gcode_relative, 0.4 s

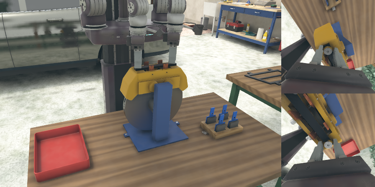R 373 -77 1065, 0 1 -100, 92 -39 0, 35. L 373 86 1066, 1 0 -100, 83 -56 1, 35. Base. Camera 1196 -398 1377, -82 33 -46, 37 93 1

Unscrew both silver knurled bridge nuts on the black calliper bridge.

T1 G91 G1 X0.2 Y-0.2 Z0.3 A-0.1 B0.1 C-30.3 S35.1
T2 G91 G1 X0.1 Y-0.2 Z0.6 A0.2 B0.2 C-30.3 S35.1
